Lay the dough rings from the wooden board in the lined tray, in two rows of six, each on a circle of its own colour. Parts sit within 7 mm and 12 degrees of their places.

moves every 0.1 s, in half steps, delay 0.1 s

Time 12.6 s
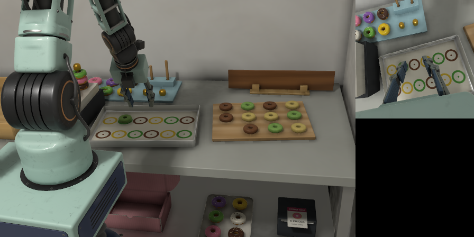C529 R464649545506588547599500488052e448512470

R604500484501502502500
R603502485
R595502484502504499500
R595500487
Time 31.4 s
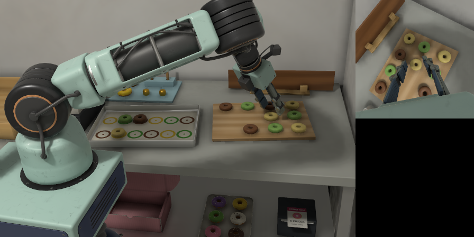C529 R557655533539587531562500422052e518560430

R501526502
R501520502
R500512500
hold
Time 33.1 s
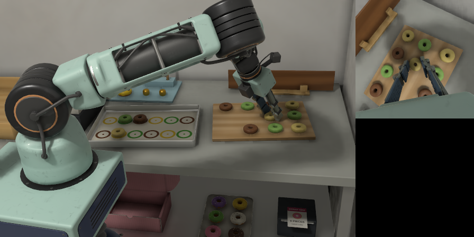C529 R557659533539587531562500422037e519562431

R481460503
R459454508
R431462511500502500500e488464506
R408476514e488470515
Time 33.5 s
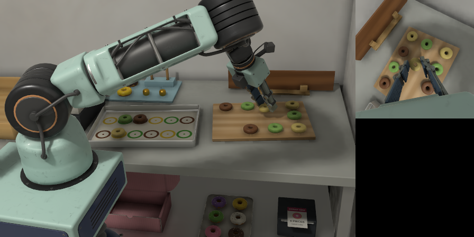C529 R548651534539587531562500421037e516555431

R398490517498502501500e487476527
R396496516e486482534
R398498517499504503500e487486536
R397500515499504503500e485488544
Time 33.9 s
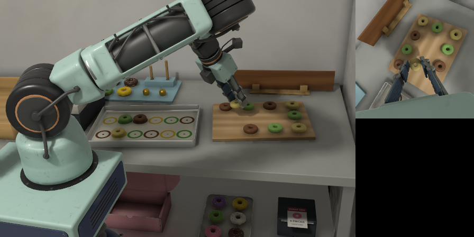C529 R526649537540587530560500420037e514551437

R396502516499504503500e483490549
R396502516498506501500e481494555
R397500515496506502500e480496558
R395500514497504504500e477498559
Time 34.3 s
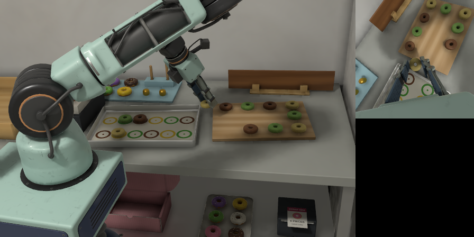C529 R503649540540587528557500418037e509549449

R397502515499504503500e473500561
R397506515e471506565
R404510514498502501500e469512566
R412516512498504501500e468514564
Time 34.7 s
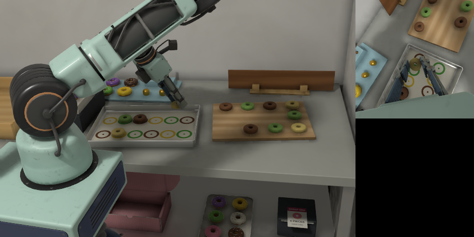C529 R481650543540588526555500417037e503550463

R429522510e470518556
R447524507e480520540
R464522505499500503500
R479518504
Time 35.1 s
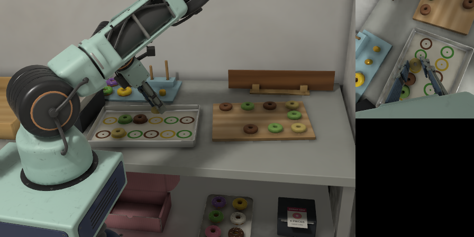C529 R469655545540588525554500416037e498554473

R492510502
hold
hold
hold
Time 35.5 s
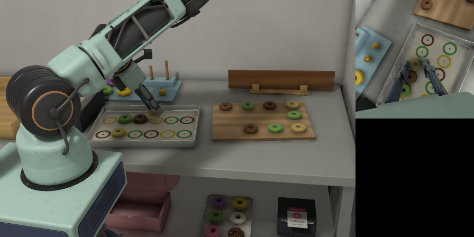C529 R468656545539588525554500416037e498555474

hold
R502514499
R502528499
R500530500
R498522501500500500515
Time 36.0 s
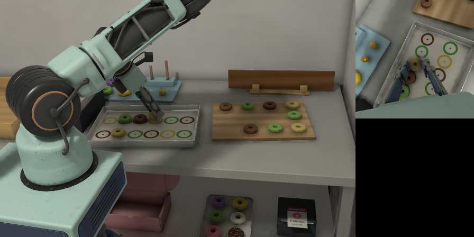C529 R468660545540588525554500416037e498557475

R500512500
R500504500
hold
hold
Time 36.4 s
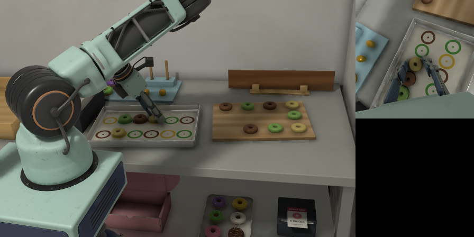C529 R468662545540588525554500416052e498558475

hold
R500486500
R503470501e505486488
R522454502e511478474
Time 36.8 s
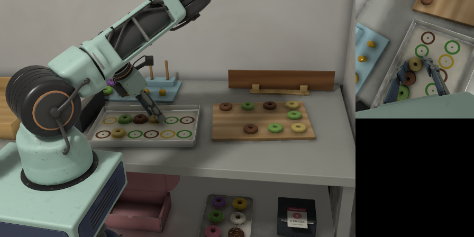C529 R468659545540588525554500416052e498556474

R545448504500500500500e515468460
R575456506502498499500e526472446
R597472508502496499500e532484440
R611488510502492499500e533496442
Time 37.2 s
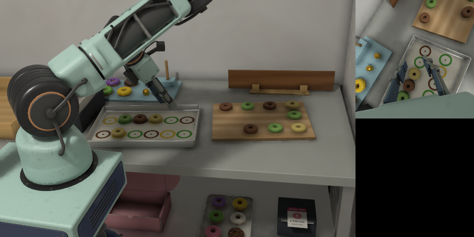C529 R483650546539588526555500417052e503551464

R616496510501490497500e532502445
R613500509503490496500e530508449
R610500508504488498500e526510450
R613500509504488498500e525514453
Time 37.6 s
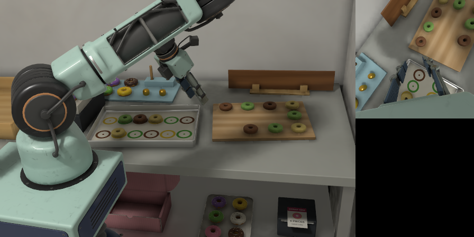C529 R508650549538587530562500421052e510552452

R610500508503490496500e523518461
R608504509503490496500e520524469
R601510508503490496500e517524476
R584514506503492496500e512524485
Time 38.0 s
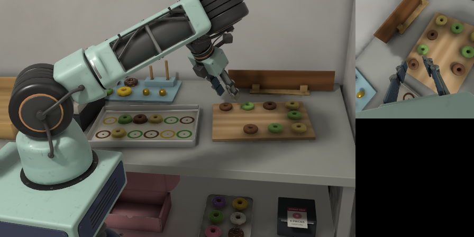C529 R531651551537586534568500427052e514557445

R565516504e511524490
R542518503502498499500
R524516503502498499500
R510508502
